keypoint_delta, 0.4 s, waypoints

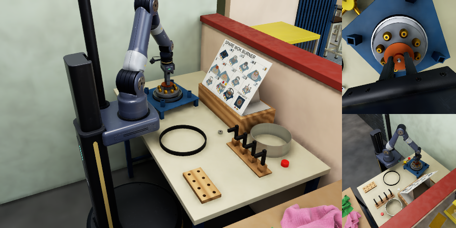R -41 814 1677, 0 100 0, -31 0 95, 25. Base. Camera 965, -1 53 85, 100 2 0

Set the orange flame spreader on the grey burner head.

R500511500492501525508500477 B500500500
